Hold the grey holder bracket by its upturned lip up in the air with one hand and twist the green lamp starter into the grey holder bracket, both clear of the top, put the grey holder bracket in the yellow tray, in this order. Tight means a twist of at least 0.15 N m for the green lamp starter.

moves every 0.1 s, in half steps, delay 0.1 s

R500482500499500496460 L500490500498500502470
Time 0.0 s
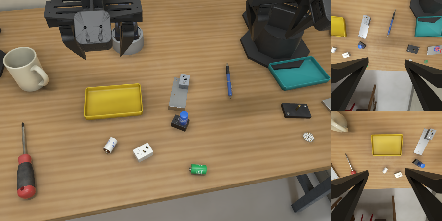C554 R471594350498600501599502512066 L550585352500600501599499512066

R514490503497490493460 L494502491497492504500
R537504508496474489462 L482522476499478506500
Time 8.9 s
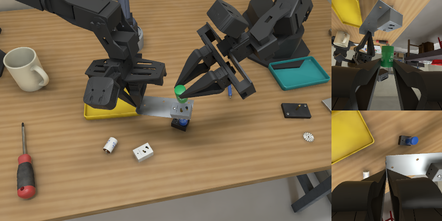C554 R488620339520597488593477470000 L505598331421554469535498406020

hold
L500510498502502500500
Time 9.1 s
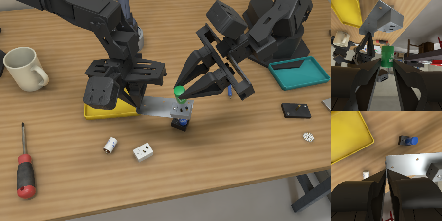C554 R488620339520597488593477470000 L505599331421554469535498406020

L503522496504506499500
L505528497
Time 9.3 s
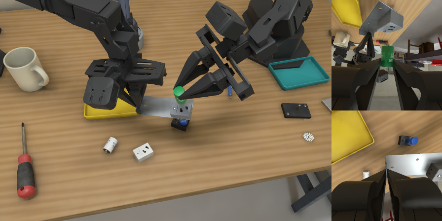C554 R488620339520597488593477470000 L504600331421554470535499406020

L505522495504504499500
L505514497504504501500
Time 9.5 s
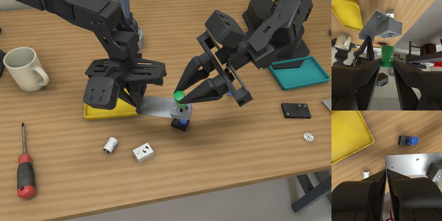C554 R488620339520597488593477470000 L505603331421555472533500406020

L502510500
hold
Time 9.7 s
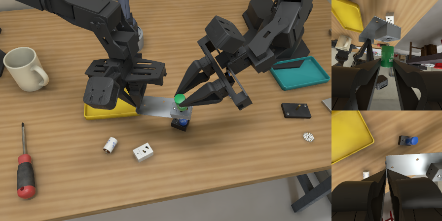C554 R488620339520597488593477470000 L505604331421556474532501405020

hold
L500496500500500500500
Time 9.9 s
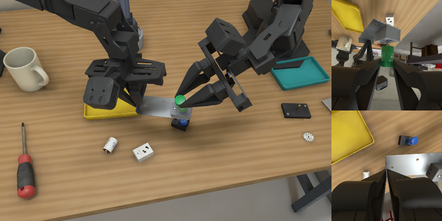C554 R488620339520597488593477470000 L505605331421556475531501405020

hold
hold
R502456498498502491500 L502496500500500500500
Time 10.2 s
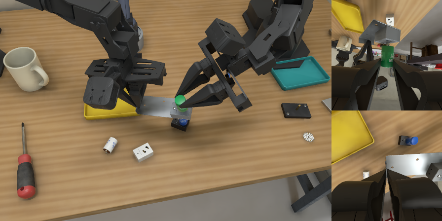C554 R488620339520597488593477470000 L506605331421556475531501405020

R500456500 L502500500500500498500
R502454498 L504500501501500496500
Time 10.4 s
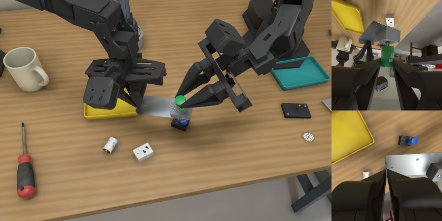C554 R488620339520597488593477470000 L506605331421557475531501405020

R505454497496500489500 L504502501499502496500
R507454497 L504502499497502495500
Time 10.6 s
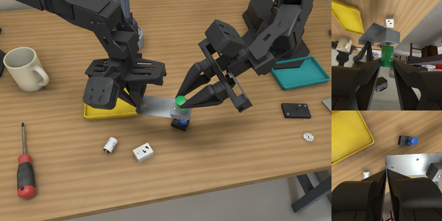C554 R488620339520597488592477469000 L506606331422558475531501405020

R509454494495500487500 L504502499495504495500
L504500499
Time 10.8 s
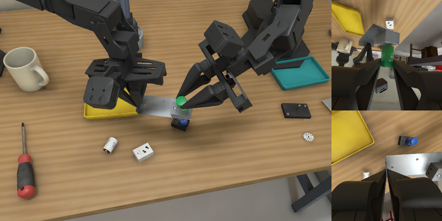C554 R488620339520597488592477470000 L506606332423559475531501405020

hold
L500498500496502497500
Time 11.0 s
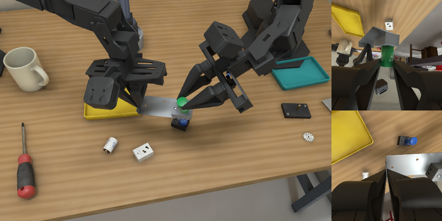C554 R488620339521597488592476470000 L507607331423559475531500405020

hold
L500496500
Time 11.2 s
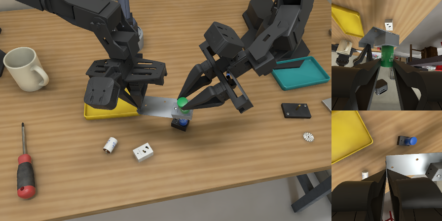C554 R488620339521597488592476470000 L507607331424560475531500405020

L498494500496506499500
L497490495500516502500
L495484493503530505500
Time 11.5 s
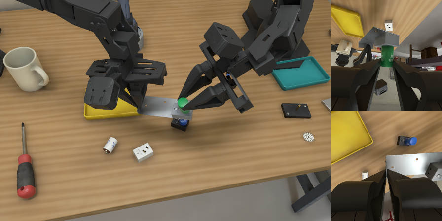C554 R488620339521597488592476470000 L507607331424560475531500405020

L496484491507540506500
L497484493509546508500
